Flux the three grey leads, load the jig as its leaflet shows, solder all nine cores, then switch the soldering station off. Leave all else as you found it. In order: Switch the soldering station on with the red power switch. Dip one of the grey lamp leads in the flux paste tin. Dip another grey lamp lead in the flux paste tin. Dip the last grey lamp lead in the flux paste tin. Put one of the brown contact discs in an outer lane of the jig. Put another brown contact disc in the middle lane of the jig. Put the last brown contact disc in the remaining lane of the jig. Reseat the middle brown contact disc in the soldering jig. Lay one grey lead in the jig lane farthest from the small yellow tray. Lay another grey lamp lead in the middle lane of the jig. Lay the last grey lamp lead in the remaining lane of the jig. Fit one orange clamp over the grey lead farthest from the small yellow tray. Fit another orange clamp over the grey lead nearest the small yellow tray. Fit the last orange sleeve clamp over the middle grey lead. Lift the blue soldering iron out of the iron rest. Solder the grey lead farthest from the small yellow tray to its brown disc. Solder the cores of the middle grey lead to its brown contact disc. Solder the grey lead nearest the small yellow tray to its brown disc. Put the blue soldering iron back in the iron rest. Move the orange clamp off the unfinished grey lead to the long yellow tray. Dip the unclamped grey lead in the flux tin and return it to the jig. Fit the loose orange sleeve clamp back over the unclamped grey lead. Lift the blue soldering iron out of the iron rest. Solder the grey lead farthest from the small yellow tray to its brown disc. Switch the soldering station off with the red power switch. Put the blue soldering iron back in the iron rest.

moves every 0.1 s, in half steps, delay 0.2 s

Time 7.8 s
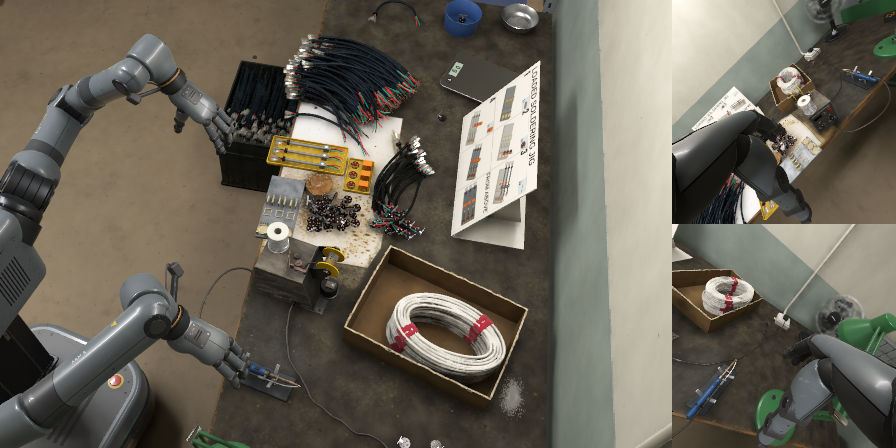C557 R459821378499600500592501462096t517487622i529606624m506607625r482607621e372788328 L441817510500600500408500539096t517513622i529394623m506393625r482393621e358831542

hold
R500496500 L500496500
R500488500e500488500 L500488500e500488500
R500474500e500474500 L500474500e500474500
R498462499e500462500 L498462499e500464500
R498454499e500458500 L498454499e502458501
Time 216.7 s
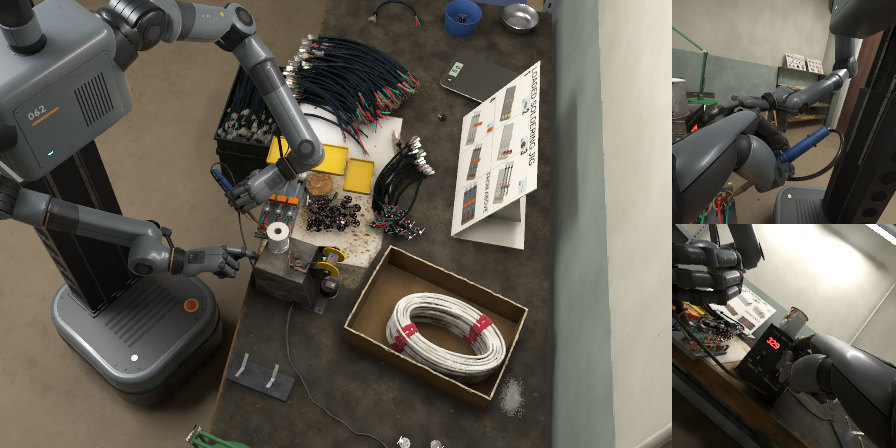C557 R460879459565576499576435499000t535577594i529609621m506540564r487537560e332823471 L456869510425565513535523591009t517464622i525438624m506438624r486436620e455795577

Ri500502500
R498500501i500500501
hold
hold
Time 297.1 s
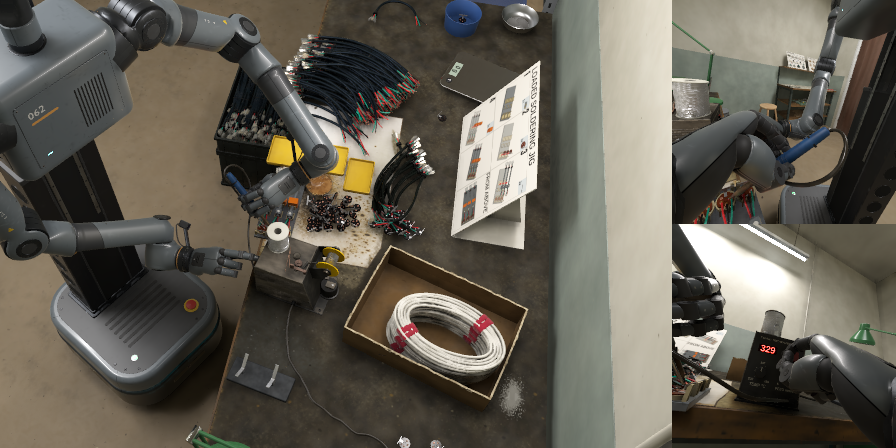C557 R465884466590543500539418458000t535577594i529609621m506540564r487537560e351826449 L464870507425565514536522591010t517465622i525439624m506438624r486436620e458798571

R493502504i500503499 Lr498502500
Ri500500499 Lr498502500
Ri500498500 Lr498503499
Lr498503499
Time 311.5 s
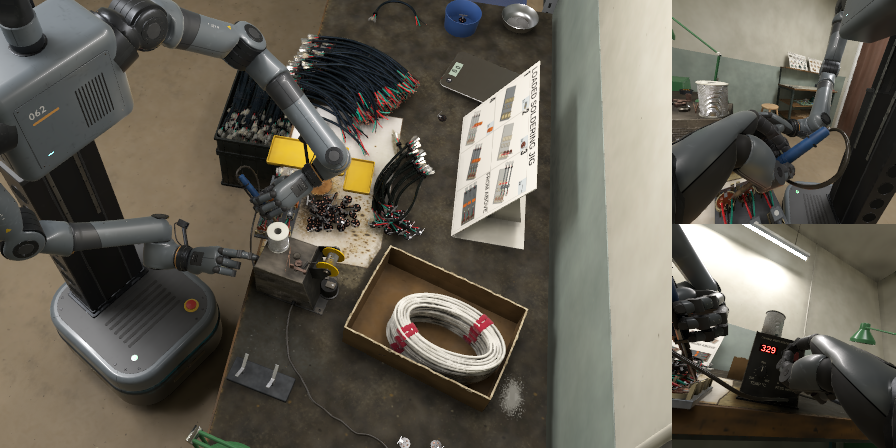C557 R464884466590544500540419458000t535577594i530610620m506540564r487537560e349826449 L472869506425565514536522591010t517465622i525439624m506438624r486436620e462798565

Lr498503499
Lr499503499
Lr498503499
Lr498502499
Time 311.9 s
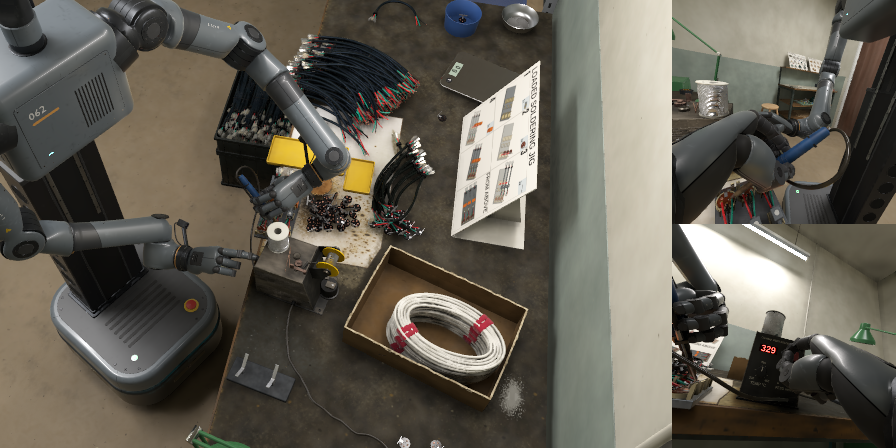C557 R464884466590544500540419458000t535577594i530610620m506540564r487537560e349826449 L472870506425565514536522591010t517465622i525439624m506438624r486436620e462798565

Lr498502499
Lr498502500
R505500497 Lr498502500
R512500495 Lr498502500
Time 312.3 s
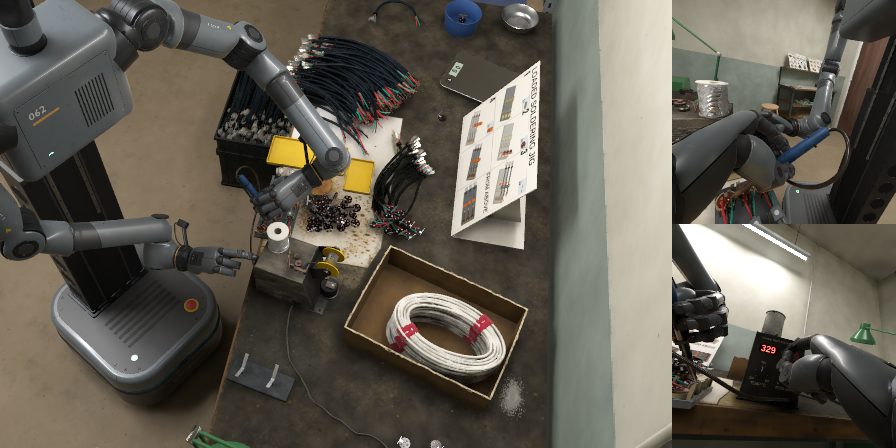C557 R464884466590544500540419458000t535577594i530610620m506540564r487537560e349826449 L472870506425565514536522591010t517465622i525439624m506438624r486436620e462798565

R512500495 Lr498503499
Lr498503499
Lr498503499
R507500498 L502502501r498502500
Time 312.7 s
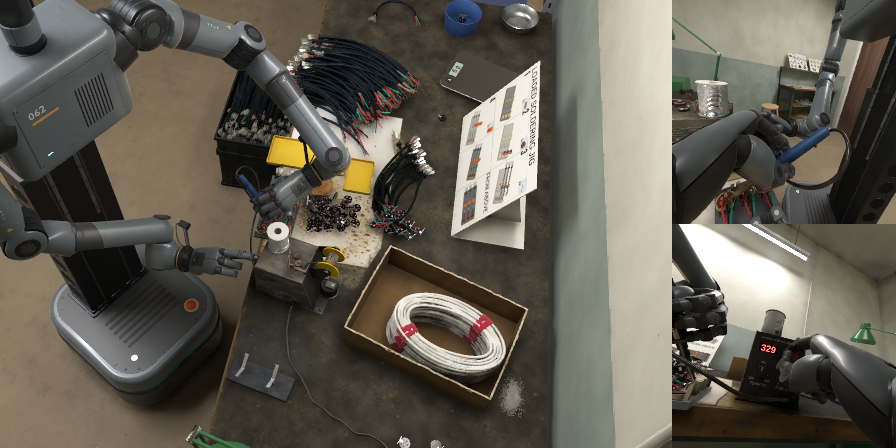C557 R465884466590544500540418458000t535577594i529610620m506540564r487537560e351826450 L472869506425565514536522591010t517465622i525439624m506438624r486436620e462798565

Lr498502500
Lr498502499
Ri500501500 Lr499503499
Lr498503499
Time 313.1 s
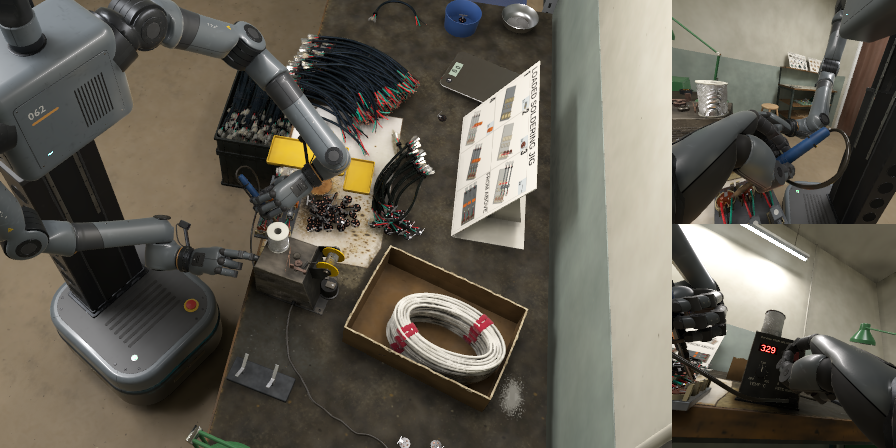C557 R465884466590543500539418458000t535577594i529609621m506540564r487537560e351826450 L472870506425565514536522591010t517465622i525439624m506438624r486436620e462799565

R502500501 Lr498502500
R495500503e492502491 Lr498502500
R493500502 L500500500r498502500
R496500501 Lr498503499
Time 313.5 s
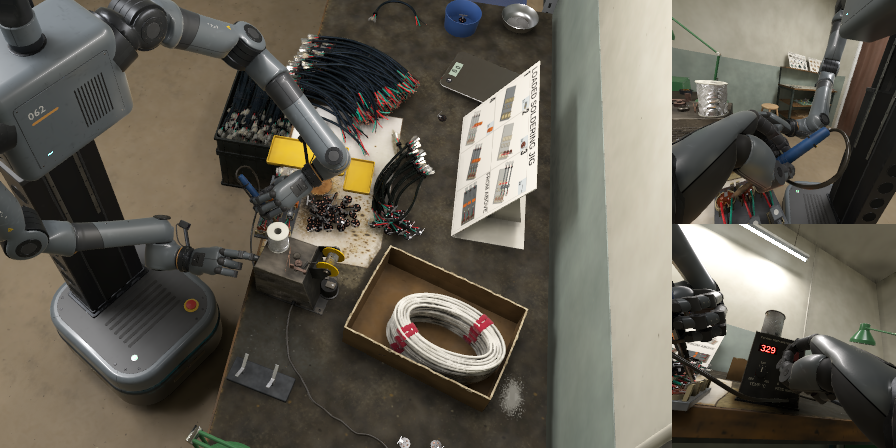C557 R464884466590543500539418458000t535577594i529609621m506540564r487537560e350826449 L472870506425565514536523591010t517465622i525439624m506438624r486436620e462799565

Lr499503499
Lr498503499
Lr498502499
Lr498502499
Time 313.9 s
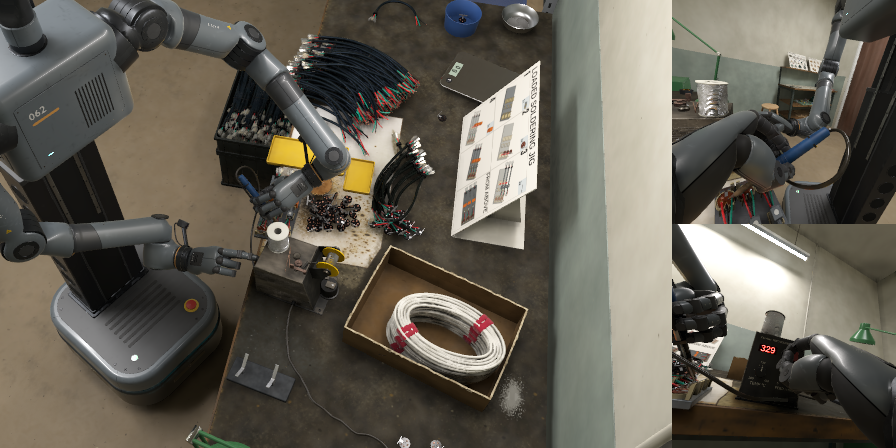C557 R464884466590544500540419458000t535577594i530610621m506540564r487537560e349826448 L472870506425565514536522591010t517465622i525439624m506438624r486436620e462799565

Lr498502500
Lr498502500
L500498500r498502500
L501494498r498503499
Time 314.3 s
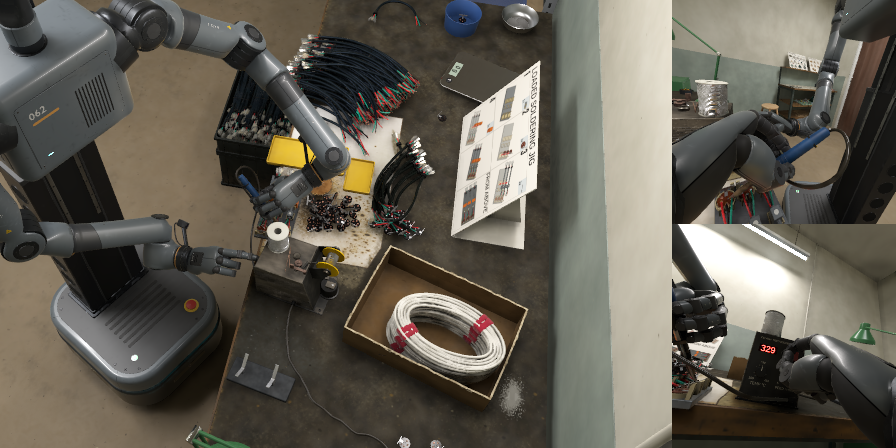C557 R464884466590544500540419458000t535577594i530610621m506540564r487537560e349826448 L472870506425565514536522591010t517465622i525439624m506438624r486436620e462799565

L501492498r498503499
L501490498r498503499
L504490499r498502500
L509492499r498502500
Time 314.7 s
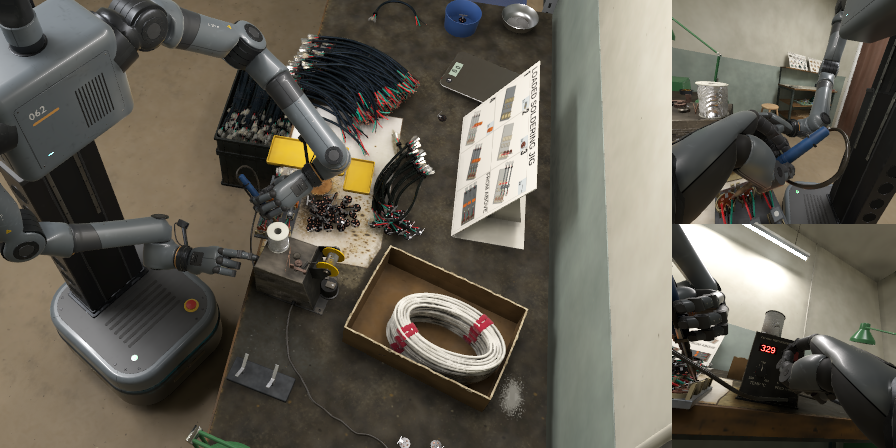C557 R464884466590544500540419458000t535577594i530610621m506540564r487537560e349826448 L472869505425565514536522591010t517465622i525439624m506438624r486436620e462798566

L514494496r498502499
L514498496r499503499
L511502499r499503499
L506504500r498502500
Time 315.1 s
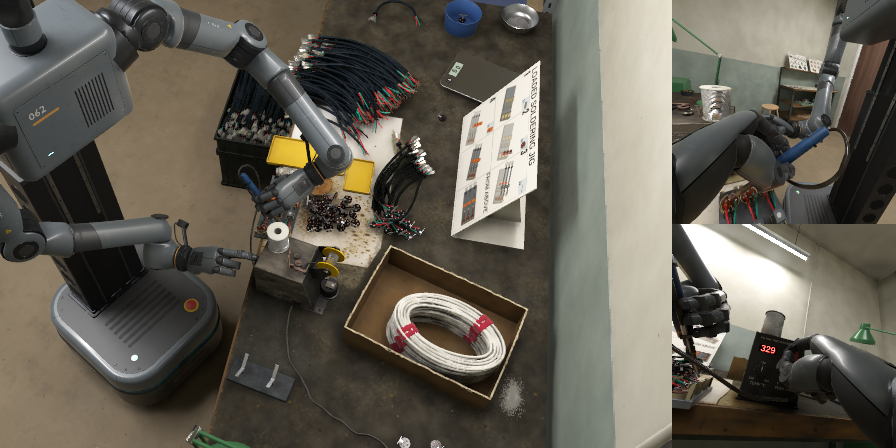C557 R464884466590544500540419458000t535577594i530610621m506540564r487537560e349826448 L474867505425565514536522591010t517465622i525439624m506438624r486436620e463798565

Lr498502500
Lr498503499
Lr499503499
Lr499503499
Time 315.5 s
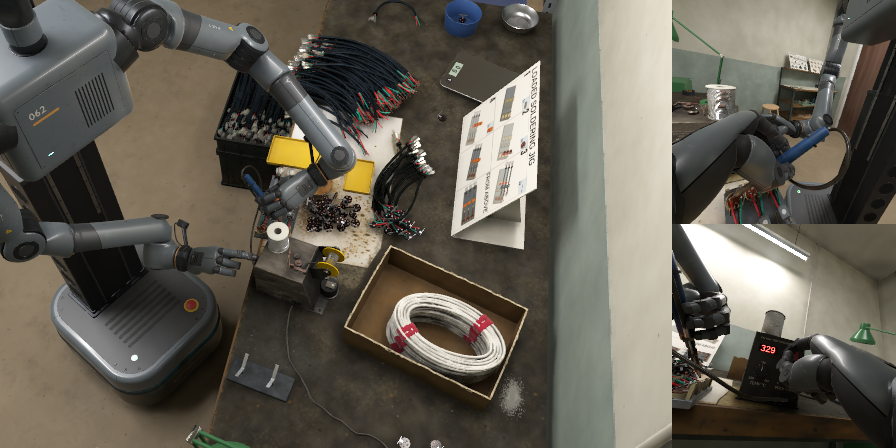C557 R464884466590544500540419458000t535577594i530610621m506540564r487537560e349826448 L475868505425565514536522591010t517465622i525439624m506438624r486436620e463798564

Lr498502499
Lr498503499
Lr498502499
Lr498502500
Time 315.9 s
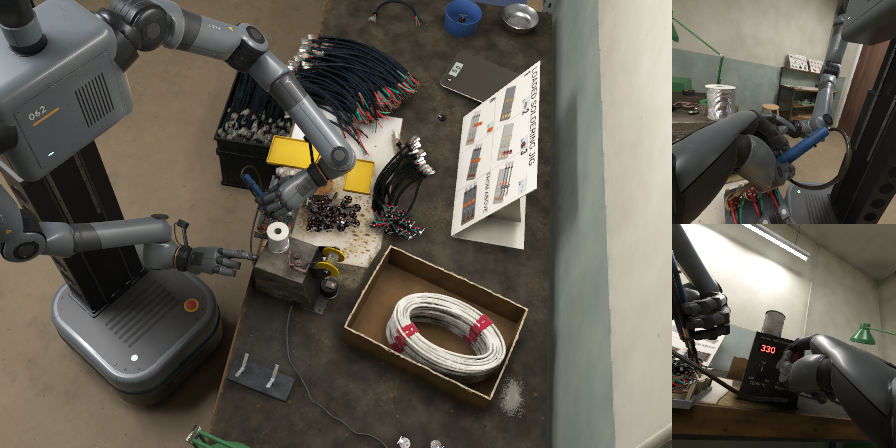C557 R464884466590544500540419458000t535577594i530610621m506540564r487537560e349826448 L475868505425565514536522591010t517465622i525439624m506438624r486436620e463798564

Lr498502500
L502502501r498502500
L502504501r499503499
L500506500r499503499
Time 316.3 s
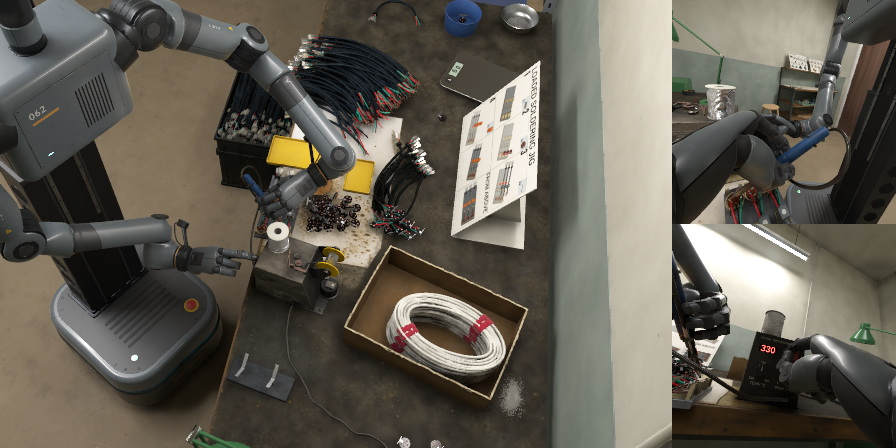C557 R464884466590544500540419458000t535577594i530610621m506540564r487537560e349826448 L475868505425565514536522591010t517465622i525439624m506438624r486436620e463798563

L500506500r499503499
L500504500r499503499
L500502500r499503499
L500502500r499502499
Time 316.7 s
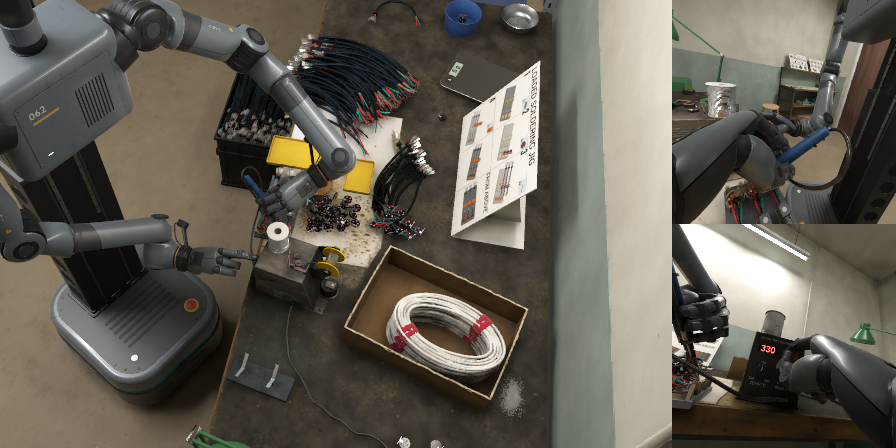C557 R464884466590544500540419458000t535577594i530610621m506540564r487537560e349826448 L475869505425565514536523591010t517465622i525439624m506438624r486436620e463799563

L500502500r498502499
Lr498502500
Lr498502500
L500500500r498502500
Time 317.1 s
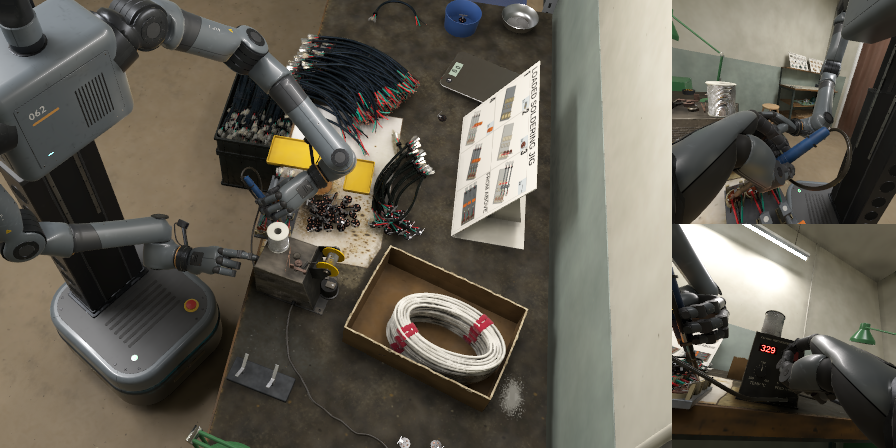C557 R464884466590544500540419458000t535577594i530610621m506540564r487537560e349826448 L475870505425565514536523591010t517465622i525439624m506438624r486436620e463799562

Lr498503499
Lr498503499
Lr498503499
Lr498502500
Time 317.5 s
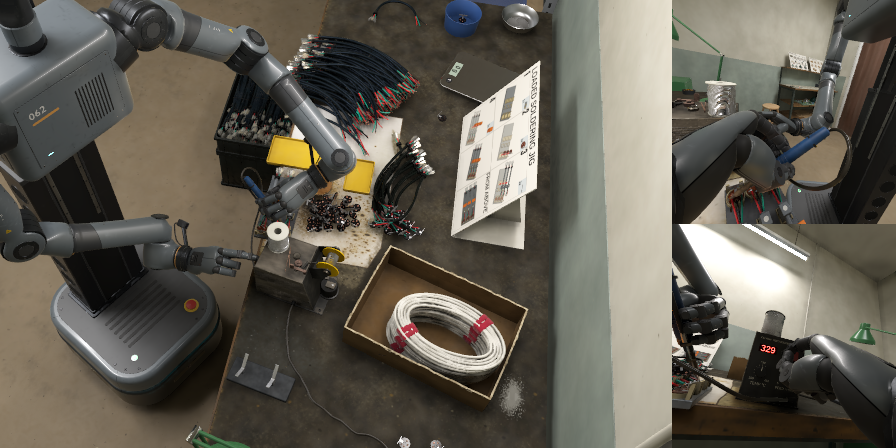C557 R464884466590544500540419458000t535577594i530610621m506540564r487537560e349826448 L475870505425565514536522591010t517465622i525439624m506438624r486436620e463799562

R504500499 Lr498502500
R512500495 Lr498502500
R512500495 Lr499503499
R507500496 Li499519492r499503499
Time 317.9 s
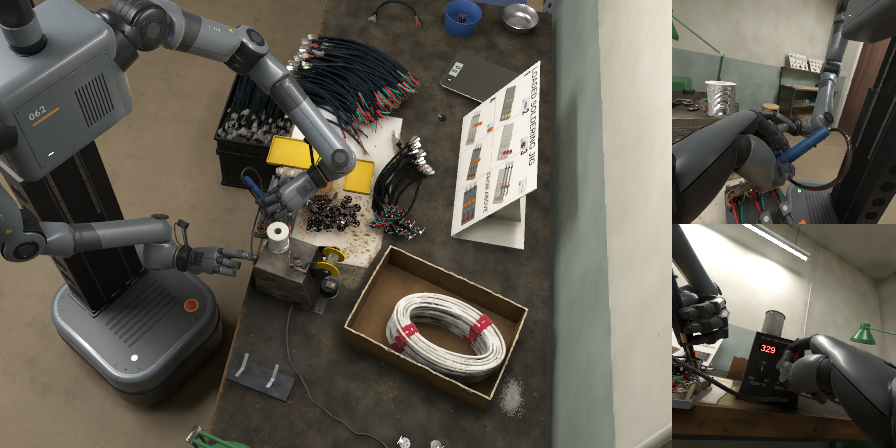C557 R464884466590544500540419458000t535577594i530610621m506540564r487537560e350826448 L475870505425565514536522591010t517465622i525439624m506438624r486436620e463799562

Lr499503499
Lr499503499
Lr499503499
Lr498502499
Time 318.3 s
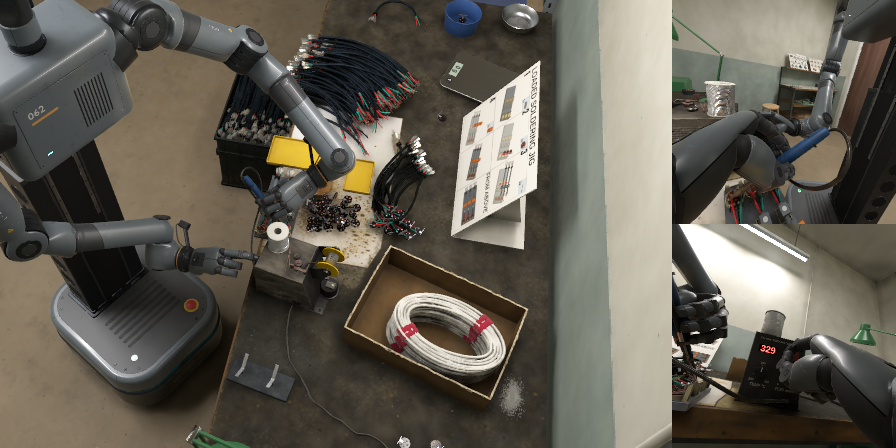C557 R465884466590543500539418458000t535577594i529609621m506540564r487537560e351826449 L475870505425565514536522591010t517465622i525439624m506438624r486436620e463799562

R502502501 Lr498502499
R495502503i500502499 Lr498502500
R493502504 Lr498502500
Lr498502500
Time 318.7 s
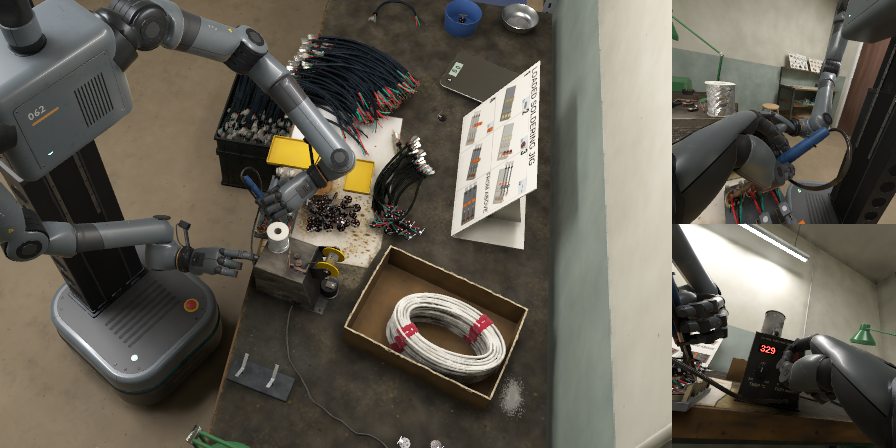C557 R465884466590543500539418458000t535577594i529609621m506540564r487537560e351826449 L475870505425565514536522591010t517465622i525439624m506438624r486436620e463799562

Lr498503499
R498500499i500499500 Lr498503499
Lr498503499
Lr498502500
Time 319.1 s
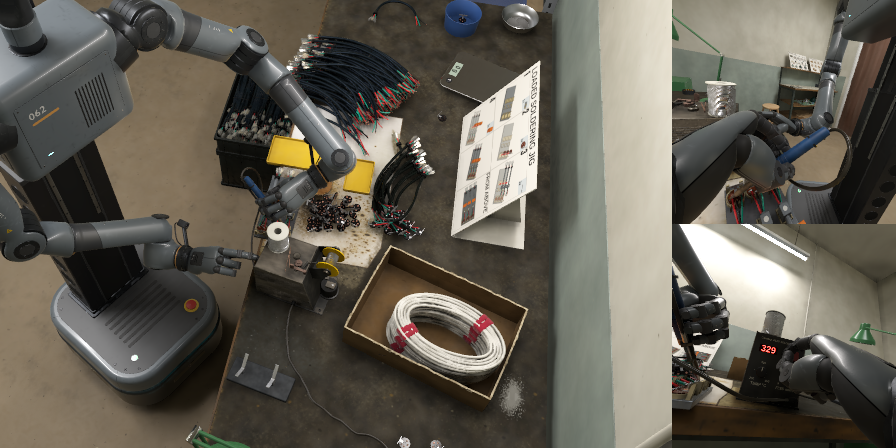C557 R464884466590544500540419458000t535577594i530611620m506540564r487537560e350826449 L475870505425565514536523591010t517465622i525439624m506438624r486436620e463799562

Lr498502500
Lr498502500
L500498500r499503499
L500496500r499503499
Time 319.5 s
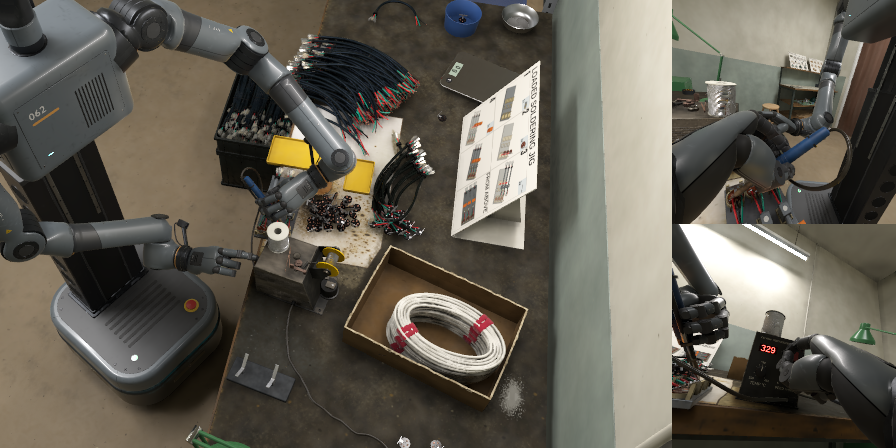C557 R464884466590544500540419458000t535577594i530610620m506540564r487537560e349826449 L475870505425565514536523591010t517465622i525439624m506438624r486436620e463799562

L501492498r499503499
L501488498r499502499
L498490501r499502499
L494492506r498502499
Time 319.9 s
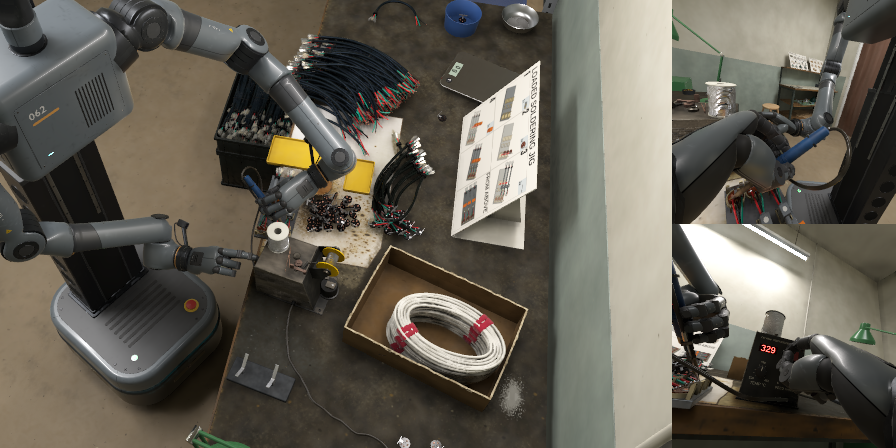C557 R464884466590544500540419458000t535577594i530610620m506540564r487537560e349826449 L475869505425565514536522591010t517465622i525439624m506438624r486436620e463798563

L491496508r498502500
L493502510r498502500
L495504509r498502500
Lr499503499
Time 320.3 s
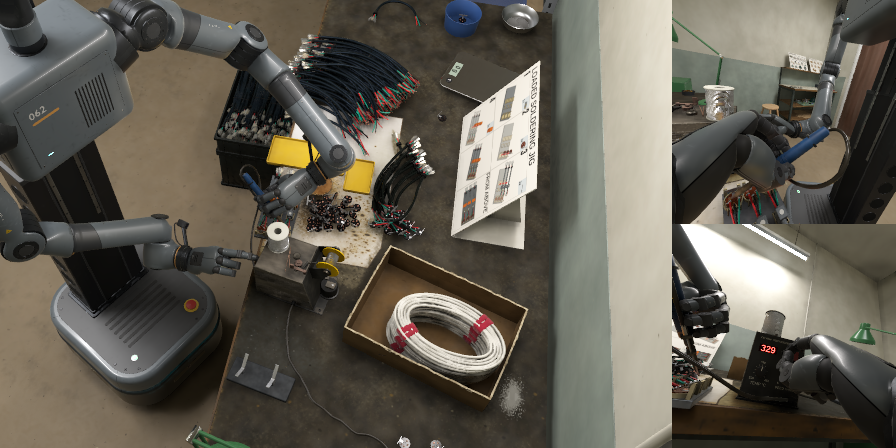C557 R464884466590544500540419458000t535577594i530610620m506540564r487537560e349826449 L474867506425565514536522591010t517465622i525439624m506438624r486436620e462798565

Lr499503499
Lr499503499
Lr499503499
Lr499503499
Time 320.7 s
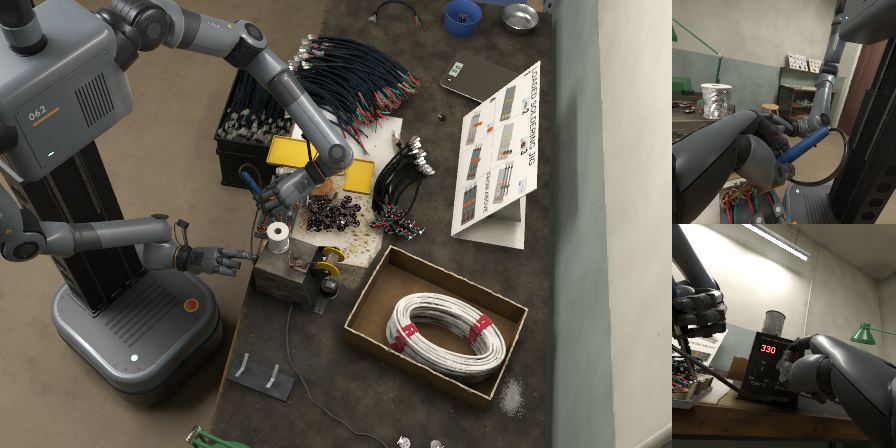C557 R464884466590544500540419458000t535577594i530610620m506540564r487537560e349826449 L474868507425565514536522591010t517465622i525439624m506438624r486436620e462798566

Lr499502499
Lr498502499
Lr498502500
L500502500r498502500
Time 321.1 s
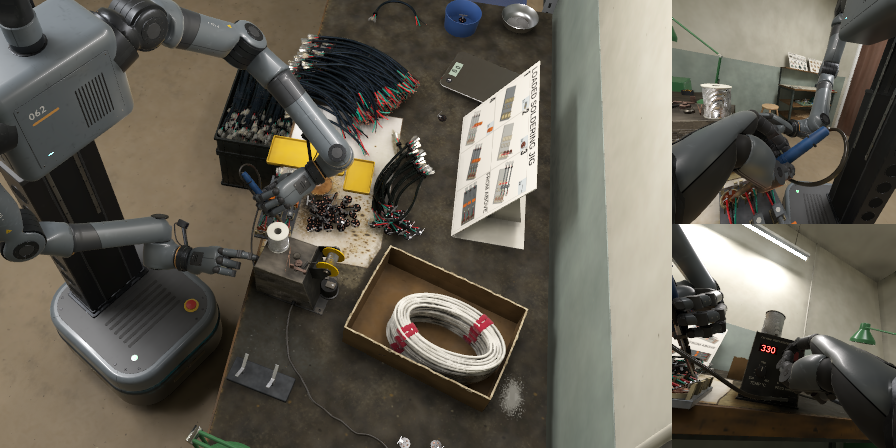C557 R464884466590544500540419458000t535577594i530610620m506540564r487537560e349826449 L474868507425565514536522591010t517465622i525439624m506438624r486436620e462798566

L498504499r498502500
L498506499m500512494r499503499
Lt504470486r499503499
L500504500r499503499
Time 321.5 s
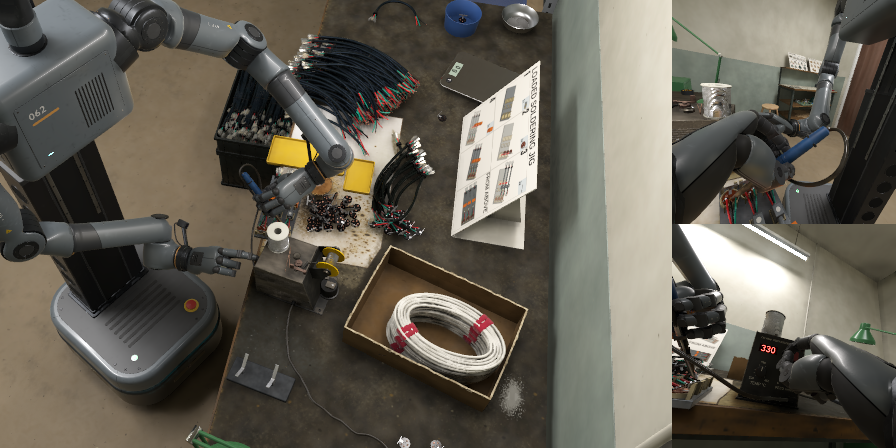C557 R464884466590544500540419458000t535577594i530610620m506540564r487537560e349826449 L473869506425565514536522591010t517465622i525439624m506438624r486436620e462798565

Lr499503499
L500502500r499503499
L500502500r498502499
Lt505470486r498502500
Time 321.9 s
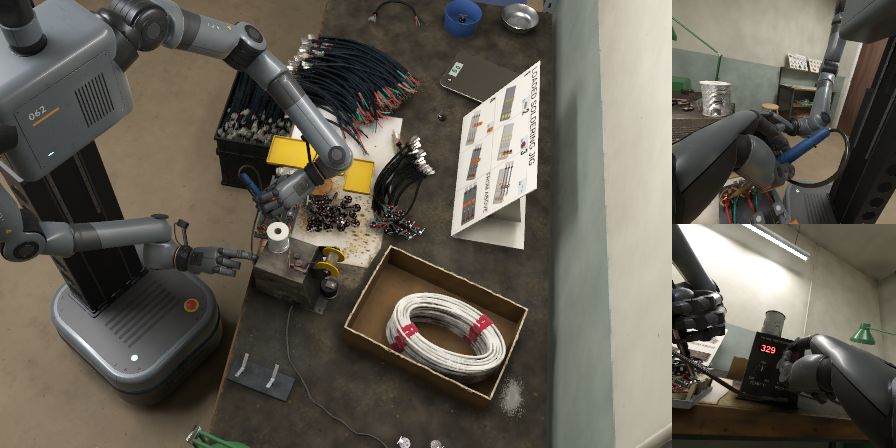C557 R464884466590544500540419458000t535577594i530610620m506540564r487537560e349826449 L473869506425565514536523591010t516465622i525439624m506438624r486436620e462799565

Lr498502500
L500500500r498502500
Lr498503499
Lr498503499
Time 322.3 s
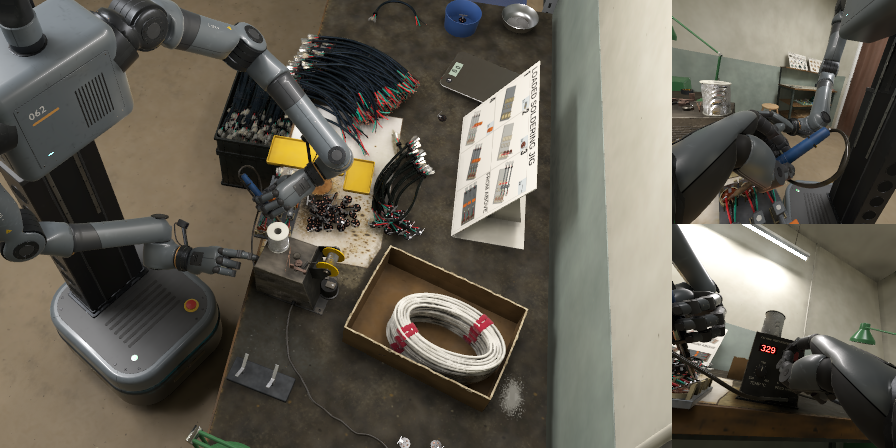C557 R464884466590544500540419458000t535577594i530610620m506540564r487537560e349826449 L473870506425565514536522591010t516465622i525439624m506438624r486436620e462799565

Lr498503499
Lr498502500
R505500497 Lr498502500
R512500495 Lr498502500
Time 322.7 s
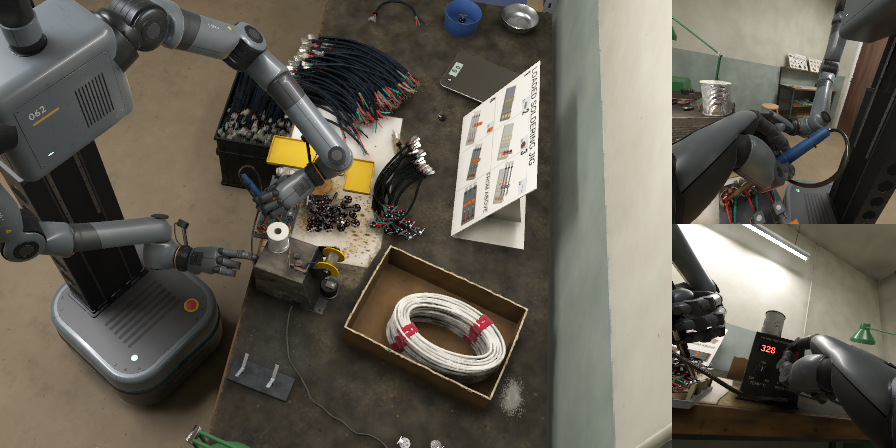C557 R464884466590544500540419458000t535577594i530610620m506540564r487537560e349826449 L473870506425565514536522591010t516465622i525439624m506438624r486436620e462799565

R512500495 Lr498503499
R507500498i500499501 Lr499503499
R507500498 Lr498503499
Lr498502500
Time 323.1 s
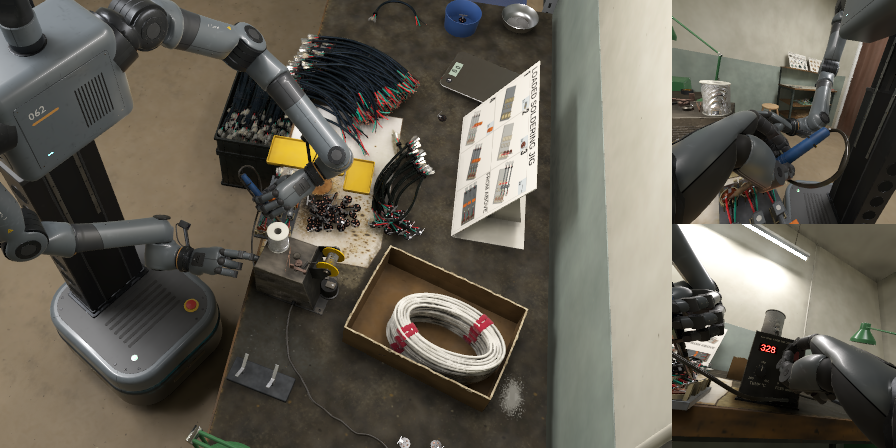C557 R465884466590544500540418458000t535577594i529609620m506540564r487537560e351826449 L473870506425565514536522591010t516465622i525439624m506438624r486436620e462799565

Ri500502500 Lr498502500
Lr498502499
R502502501i500503499 Lr499503499
R495502503 Lr498503499
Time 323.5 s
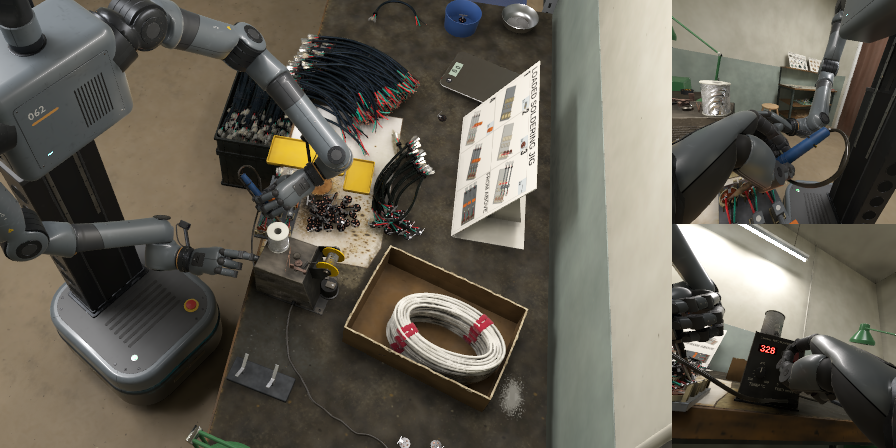C557 R465884466590543500539418458000t535577594i529608622m506540564r487537560e351826449 L473870506425565514536522591010t516465622i525439624m506438624r486436620e462799565

R493502504 Lr498502500
R495500503i500502499 Lr498502500
Ri500500499 Lr498502500
Ri500499500 Lr498503499
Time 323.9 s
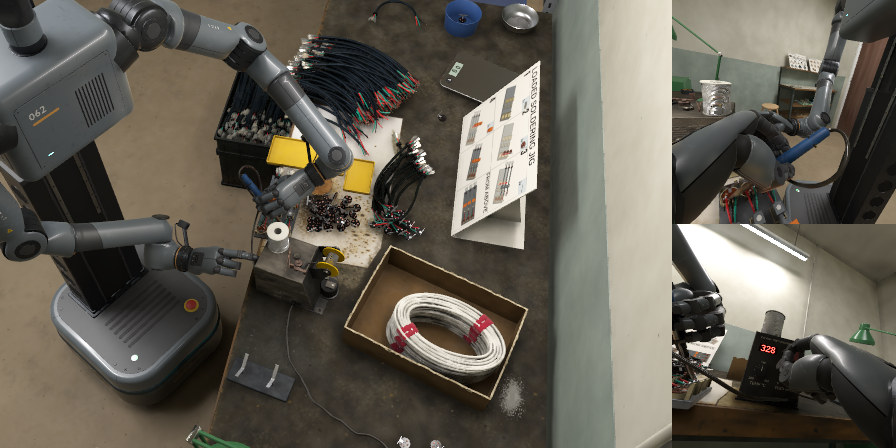C557 R464884466590544500540419458000t535577594i530611621m506540564r487537560e350826449 L473870506425565514536522591010t516465622i525439624m506438624r486436620e462799565

Lr498503499
Lr498503499
Lr498502500
Lr498502500
